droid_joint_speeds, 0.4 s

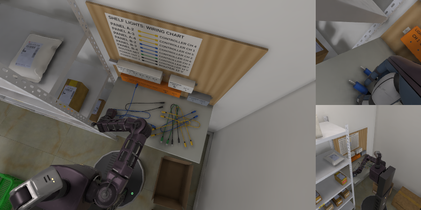R joints 84 10 -119 109 29 -72 109, 448 75 864, 7 2 -100, 97 21 7, 11, tips 13 23 104, 13 56 106, 6 37 62, -8 33 55, -18 32 49. Torso joints 695. Base. Camera 250 -314 1977, 31 10 -94, 31 -95 1

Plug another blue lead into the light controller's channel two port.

[0.14, 0.05, 0.11, 0.14, 0.16, -0.08, -0.06, 0.83, -0.001, -0.004, -0.001, 0.000, 0.004, -0.001, 0.000, 0.000, 0.000, 0.000, 0.003, 0.003, 0.000, 0.000, 0.000, 0.000, 0.000, 0.000, 0.000]
